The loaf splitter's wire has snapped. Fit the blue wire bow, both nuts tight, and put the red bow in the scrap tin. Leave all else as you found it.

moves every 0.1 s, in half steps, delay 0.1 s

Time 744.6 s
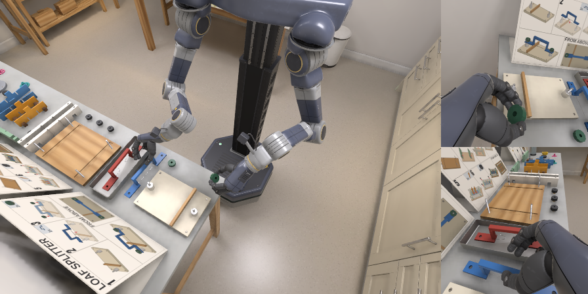C557 R426689356467578447415500552030t515524624i524569625m507570625r490540566l478539559e448679438 L495678332435567535532483593022t515471624i523435625m505434625r490457556l478458551e589680383

hold
L500498503
R500502503
R497512500502498499500 Lt503475491i498513496
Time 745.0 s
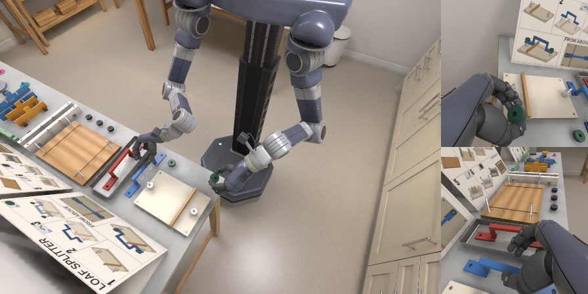C557 R426690356468578447415500552030t515524624i524569625m507570625r490540566l478539559e448679438 L495678332435567535532483593022t515471624i523435625m505434625r490457556l478458551e589680383

R492522496t500504500i500496500m500495500
R491528495502498499500i500495500
R492530493t500504500i500495500m500495500
R495528494t500504500i500495500m500494500
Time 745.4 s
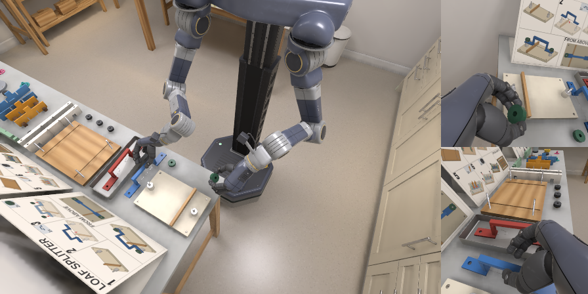C557 R424696355469579448414500551022t515528624i524565625m507565625r490540566l478539559e448680439 L495678332435567535532483593022t515471624i523435625m505434625r490457556l478458551e589680383

R496524495i500495500m500495500
R499514498t500503500i500495500m500494500
Rt500504500i500495500m500494500
Ri500495500m500494500
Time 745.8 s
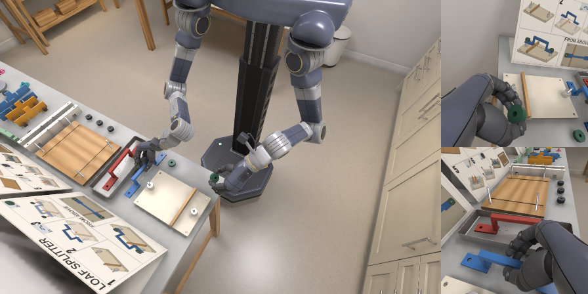C557 R424699354469579448414500551012t515531624i524559626m507558626r490540566l478539559e449680440 L495678332435567535532483593022t515471624i523435625m505434625r490457556l478458551e589680383

Rt500499500i500494500m500500499
Rt500505499i499498499m499497498
Rt501513496i498496498m499494497r500501498l501500499
R501498502t501520493i498494496m499491496r500500497l501500497
